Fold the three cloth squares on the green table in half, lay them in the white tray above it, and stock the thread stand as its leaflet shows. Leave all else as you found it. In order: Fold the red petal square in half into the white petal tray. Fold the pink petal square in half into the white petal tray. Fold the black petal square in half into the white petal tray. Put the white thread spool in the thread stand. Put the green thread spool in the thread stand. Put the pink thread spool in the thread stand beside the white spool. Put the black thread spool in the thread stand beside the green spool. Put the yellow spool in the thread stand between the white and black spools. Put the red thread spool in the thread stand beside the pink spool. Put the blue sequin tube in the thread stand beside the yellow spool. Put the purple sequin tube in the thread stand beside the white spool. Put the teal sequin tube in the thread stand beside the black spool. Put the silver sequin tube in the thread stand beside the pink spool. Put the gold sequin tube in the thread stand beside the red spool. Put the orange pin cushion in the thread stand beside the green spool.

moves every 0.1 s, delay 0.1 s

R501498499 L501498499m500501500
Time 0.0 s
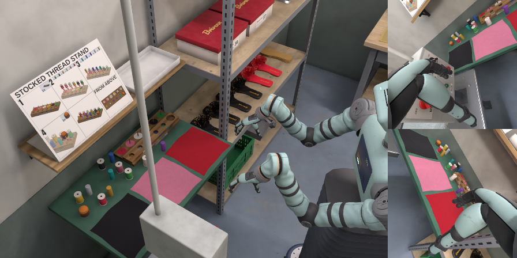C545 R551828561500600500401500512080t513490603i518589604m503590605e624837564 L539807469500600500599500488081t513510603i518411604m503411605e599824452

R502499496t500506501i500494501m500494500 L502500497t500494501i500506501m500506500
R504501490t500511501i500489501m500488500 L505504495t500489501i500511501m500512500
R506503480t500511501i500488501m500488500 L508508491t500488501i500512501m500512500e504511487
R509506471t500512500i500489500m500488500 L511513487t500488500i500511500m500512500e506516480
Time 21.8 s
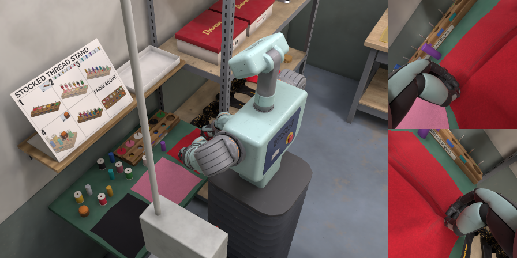C545 R506888612500600500418500558003t514536601i518549603m503554604e586818567 L480888575499600500582501442003t514464601i518451603m503445604e491800502

Rt499486503i500509502m500505501 Lt499514503i500491501m500496501
Rt499486503i500509502m500506502 Lt499513503i500491502
Rt499489502i500510502m500506502 Li501492502m500495502
Rt499490502i500509502m500505502 Lt500509502i501493502m500495502
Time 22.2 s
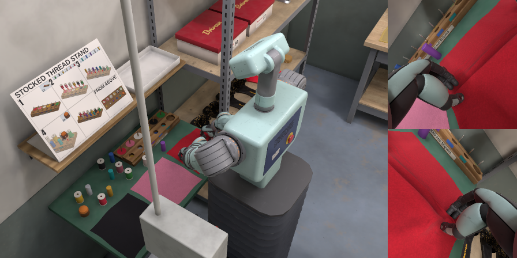C545 R506888611500600500418500558018t513525603i518555604m503557604e586818567 L480888575499600500582501442018t513475603i517445604m503443604e491800502

Rt500491501i500508501m500505501 Lt500509501i501493501
Rt500492501m500505501 Lt500508501i500492501m500496501
R500501500 Lt500508501i500493501m500496501
hold
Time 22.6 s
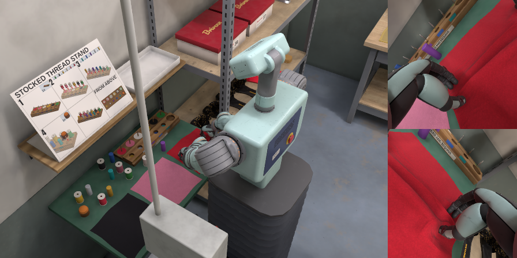C545 R506888611500600500418500558028t513519604i518560605m503560605e586818567 L480888575499600500582501442026t513480604i518441605m503441605e491800502

Rt500504500i500498500m500499500 Lt500498500i500501500m500500501
Rt501518495i500488497m500494498 Lt501488497i500507498m500504499
Rt503531489i499480494m500490497 Lt502479494i500513496m500507498
Rt504535484i499478492m500488496 Lt502477493i499514496m500508498
Rt502518492i500489496m500492498 Lt501488496i499507498
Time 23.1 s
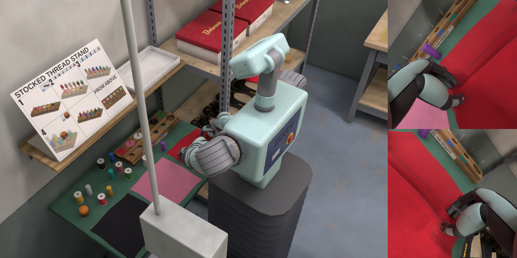C545 R506888611500600500418500558007t513533601i517551603m503555604e586818567 L480888575499600500581501442014t513471602i518447604m504442604e491800502

Rt501507498i500494499m500497500 Lt500500501i500500501m500504500
Rt501504500i500496500m500499501 Lt500504502
Rt500499501i500498501m500501501 Lt499506502i500498501m500501500
Rt499492502i500503501m500503501 Lt499510503i500495502m500499501
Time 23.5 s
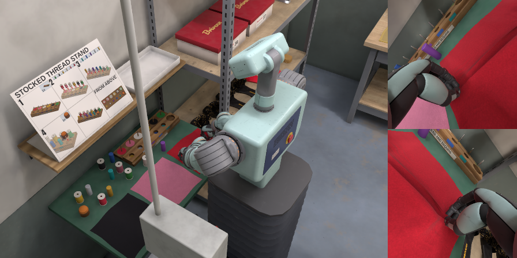C545 R506888612500600500418500558000t514537601i517549603m503551603e586818567 L480888575499600500581501442001t514463601i517452603m503446604e491800502

Rt499487503i501506501m500505501 Lt499512503i500493502m500498501
Rt499487503i501507502m500505502 Lt499510503
Ri501508502m500505502 Lt500508502i501493502m500498502
Rt500496502i500503502m500501502 Lt500504501i501497501m500501501
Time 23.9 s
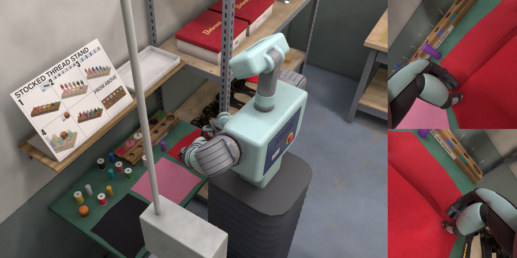C545 R506888612500600500418500558011t513529603i518551604m503553604e586818567 L480888575499600500581501442013t513472603i517448604m503445604e491800502

Rt500504500i499500500m500500501 Lt500498500i501500500m500500501
Rt501510498i500495499m500498500 Lt501490497i500505498m500502499
Rt501513496i500493498m500497499 Lt501485495i499509497m500504498
Rt501512496m500496498 Lt502483494i499510497m500505498
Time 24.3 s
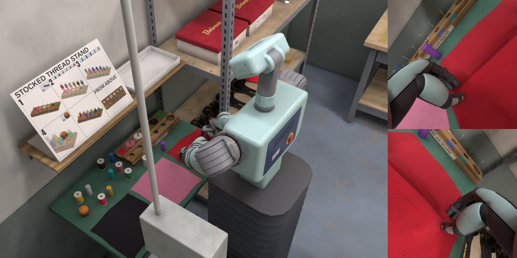C545 R506888612500600500418500558012t513528604i517552605m503553605e586818567 L480888575499600500582501442012t513472604i518448604m503445605e491800502

Rt501512495i499493497m500495498 Lt503479489i499514494m500508497
Rt501509497i499495498 Lt503479488i499515493m500509497
Rt502517492i499489495m501494498 Lt503480488i499516492m501508497
Rt504525485i499482491m501492497 Li498517492m501506498
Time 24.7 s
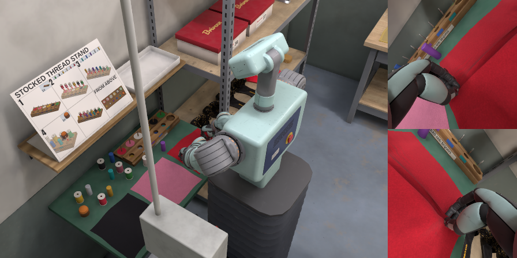C545 R506888612500600500418500558000t513536602i517548604m503549603e586818567 L480888575499600500582500442000t513457598i519454603m503452602e491800502

Rt504526484i500480491m501491497 Lt503488493i497510495m501506498
Rm500491496 Lt500519510i499489506m500495504
Rt504527484i498480490m500491496 Lt501515510i501491506m500499504
Rt504528483i500479490m500490496 Lt501514509i501492506m500500503
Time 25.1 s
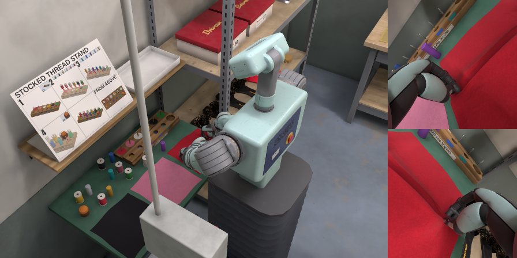C545 R506888612500600500418500558000t513537602i517548604m504548604e586818567 L480889574500600500582500442000t511450596i517462600m504454602e491800502

Lt501512507i501494504m500501502
Ri499478489 Lt501510506i500500502m500503501
Rm500490495 Lt501509505i500502501m500504501
Rt505529482 Lt501507505i499503500m500499501
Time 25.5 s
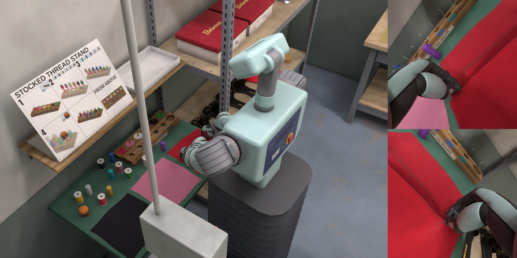C545 R506888612500600500418500558000t513537602i517548604m504547604e586818567 L480888575499600500581501442000t512452600i518458605m503456605e491800502

Ri498478489 Lt502503502i499504498m501502499
R500498499t504528482 L500499499500500500500t503490495i497515493m501507496
Lt505476485i496525486m502513493
Rm499490495 Lt506473482i495526485m502515493
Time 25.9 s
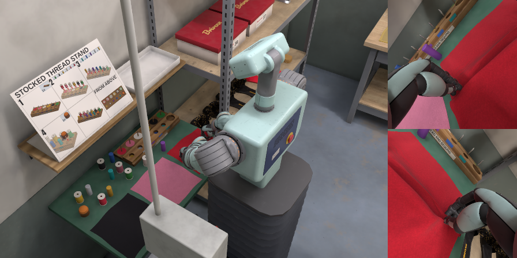C545 R506888612500600500418500558000t514538602i518548605m505547604e586818567 L480888575499600500581501442000t512452601i519458605m503457605e491800502

Lm502513493
Lt506478485m501508496
Rt504529482i498477488m500490495
hold
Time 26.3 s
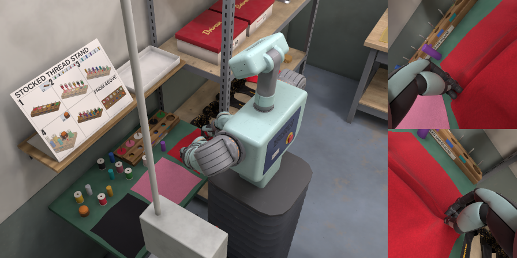C545 R506888612500600500418500558000t513538602i518548605m504547604e586818567 L480888575499600500581501442000t511446599i518462604m504466601e491800502

Rm501490495 L500498499
R500499499
hold
hold
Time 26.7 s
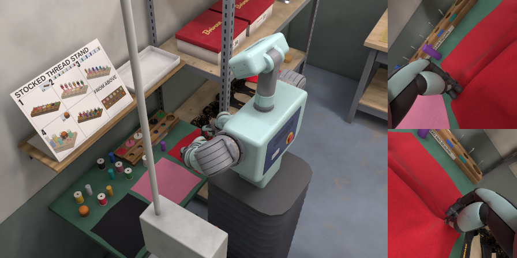C545 R506888612500600500418500558000t513538602i518548605m504546604e586818567 L480888575499600500581501442000t512446599i518462604m504466601e491800502

hold
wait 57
L500497499
L500495498
L500492498
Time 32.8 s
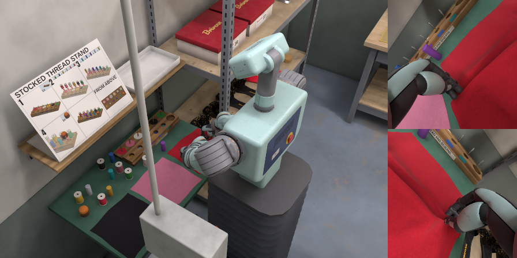C545 R506888612500600500418500558000t513538602i518548605m504546604e586818567 L479887575499600500581501442000t512446599i518462604m504466601e490800502

L501490499t506480485i496520487m500504497
L501490500500502499500t503494496i498509496m500494502
L501490502500505499500t501522506i500486503m499473506
L501491505500507500500t499546507i501466502m499464505
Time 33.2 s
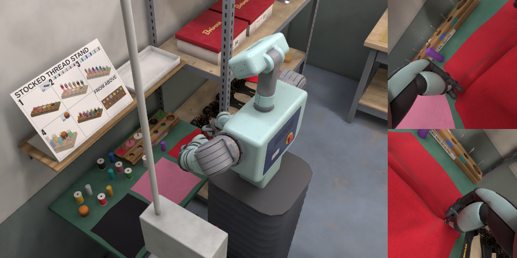C545 R506888612500600500418500558000t513538602i518548605m504546604e586818567 L480884575500600500580500440000t512446599i519460605m504465601e486800499

L502493506501507500500i500466500m499461504
L501495505501506500500i500469500
L500496503500504500500t501527501i499485498
L500497501500502500500t501513499
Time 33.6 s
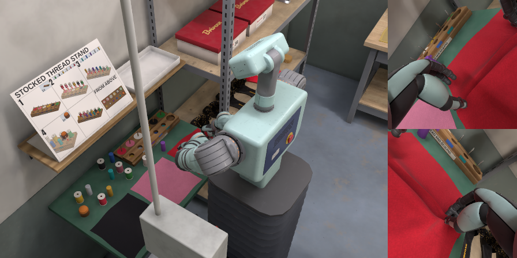C545 R506888612500600500418500558000t513538602i518548605m504546604e586818567 L480882578500600500574500433048t511488606i519428605m503427605e484799499

Li499498500
hold
Lt501501499
hold
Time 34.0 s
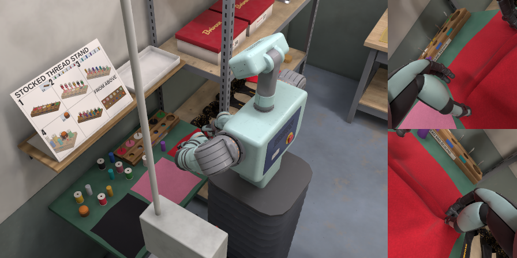C545 R506888612500600500418500558000t513538602i518548605m504546604e586818567 L480881578500600500573500432060t512497605i518424605m503425605e483799500

hold
L500500499
L500502499
L500504499
L501505499
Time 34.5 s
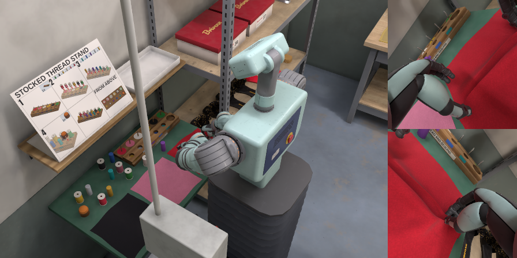C545 R506888612500600500418500558000t513538602i518548605m504546604e586818567 L480883578500600500573500432060t513497604i518424605m503425605e484799500

L501506499
L500507499
L500507499
L500506499
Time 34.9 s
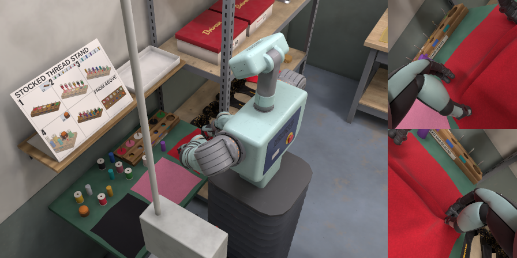C545 R506888612500600500418500558000t513538602i518548605m504546604e586818567 L480886578500600500573500432060t513497604i518424605m503425605e488799502

hold
hold
hold
Lt500494500i500506500m500505500
hold
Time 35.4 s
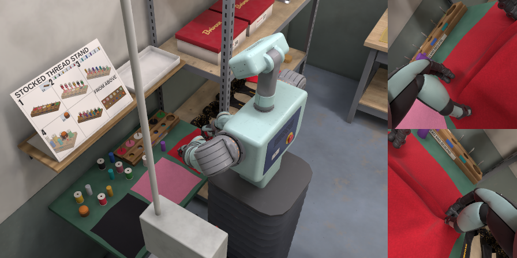C545 R506888612500600500418500558000t513538602i518548605m504546604e586818567 L480888578500600500573500432060t513497604i518425605m503425605e491799503

Lt500494500i500506500m500505500
Lt500495500i500506500m500505500
Lt500495500i500505500m500505500
Lt500495500i500505500m500505500
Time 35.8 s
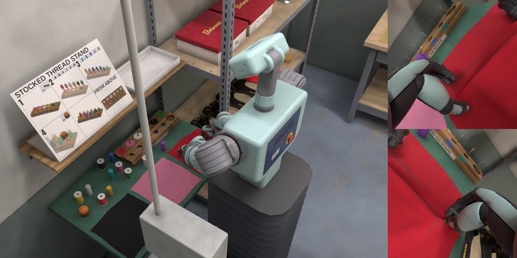C545 R506888612500600500418500558000t513538602i518548605m504546604e586818567 L480888578500600500573500432045t513490604i518433605m503431605e491799503

Lt500496500i500505500m500505500
Lt500496500i500505500m500505500
Lt500496500i500504500m500505500
Lt500496500i500504500m500505500
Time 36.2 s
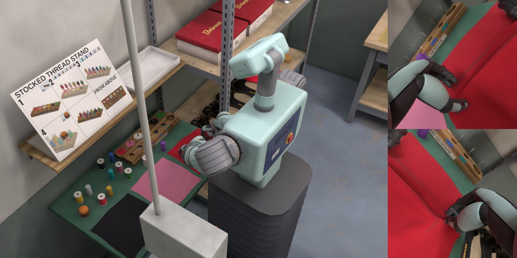C545 R506888612500600500418500558000t513538602i518548605m504546604e586818567 L480888578500600500573500432034t513485604i518439605m503437605e491799503

Lt500496500i500504500m500505500
Lt500496500i500504500m500505500
Lt500496500i500504500m500505500
Lt500496500i500504500m500505500
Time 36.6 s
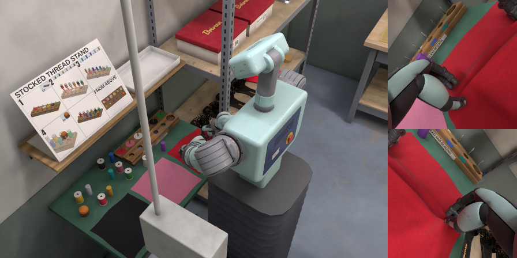C545 R506888612500600500418500558000t513538602i518548605m504546604e586818567 L480888578500600500573500432025t513481604i518443605m503443605e491799503

Lt500496500i500504500m500505500
Lt499496500i500504500m500505500
Lt499496500i500504500m500505500
Lt500496500i500504500m500505500
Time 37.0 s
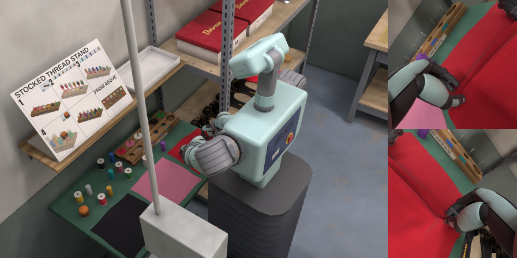C545 R506888612500600500418500558000t513538602i518548605m504546604e586818567 L480888578500600500573500432015t513476604i518448605m503449605e491799503

Lt500495500i500505500m500505500
Lt500495500i500505500m500505500
Lt500495500i500505500m500505500
Lt500495500i500505500m500506500
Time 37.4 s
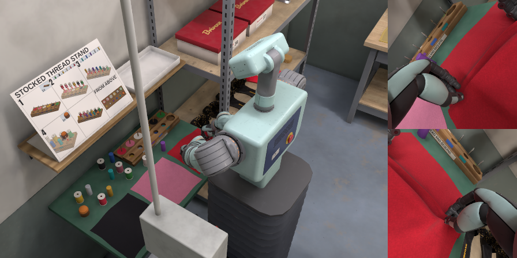C545 R506888612500600500418500558000t513538602i518548605m504546604e586818567 L480888578500600500573500432004t513471605i518453605m503455605e491799503

Lt500495500i500505500m500506500
Lt500495500i500506499
Lt500495500i500505498
Lt500494500
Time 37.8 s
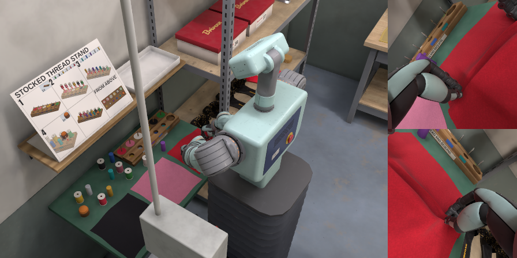C545 R506888612500600500418500558000t513538602i518548605m504546604e586818567 L480888578500600500573500432000t513467605i518458605m503461606e491799503

Lt500493499
Lt501493498m501502499
Lt501486495i498508497m501504497
Lt502481492i498512495m501506496
Lt502480492i498513495m501507496
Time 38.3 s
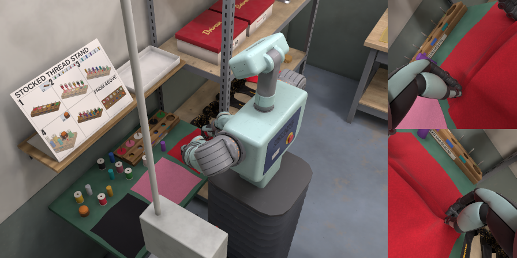C545 R506888612500600500418500558000t513538602i518548605m504546604e586818567 L480888578500600500573500432000t512464605i518458605m503462605e491799503

hold
Lt502483493m500506497
hold
hold
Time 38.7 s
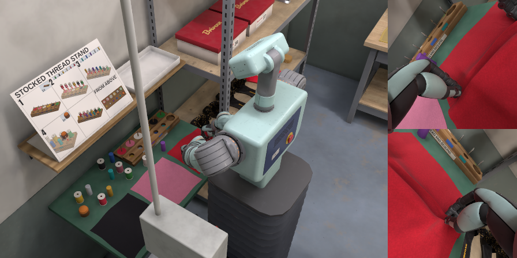C545 R506888612500600500418500558000t513538602i518548605m504546604e586818567 L480888578500600500573500432000t512463605i517458605m504463605e491799503

hold
hold
Lt503486494i500509496m501502498
L500496499t502503500i501494501m500488502
L500493498500499500500t501525501i501474502m500470502
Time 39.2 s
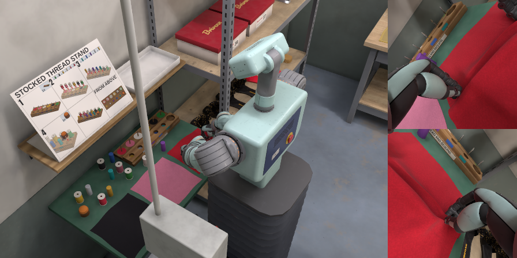C545 R506888612500600500418500558000t513538602i518548605m504546604e586818567 L480888578500600500573500432000t511462604i518458605m503462605e491799503

L500491498500498500500t501532501i501467500m499467501
L500491499t500530499i499477499m501474499
L500491499500498500500i499486498m501485498
L500493498
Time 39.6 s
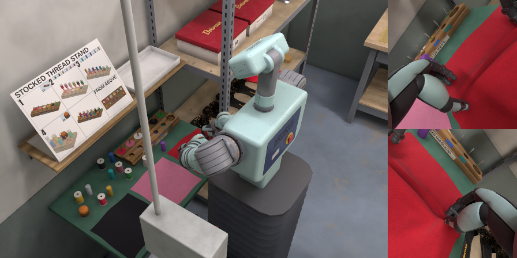C545 R506888612500600500418500558000t513538602i518548605m504546604e586818567 L480884578500600500575500434050t513491605i519429606m503429606e487799501

L500495498
Lt500502500
hold
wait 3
R500498499 L500498499e495501500
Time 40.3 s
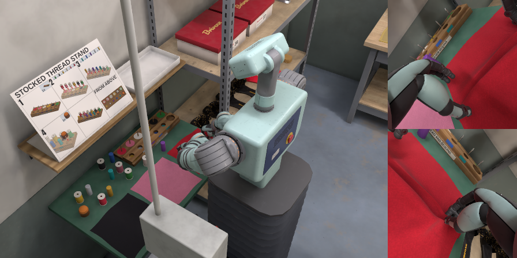C545 R506888612500600500418500558000t513538602i518548605m504546604e586818567 L480883578500600500575500434061t512497604i518424605m503424605e486799500

Re503508499 L500497499e491505498
Re505513499 Le488511495
Re506516499 Le487515494
Re506518499 L500499499e487516494
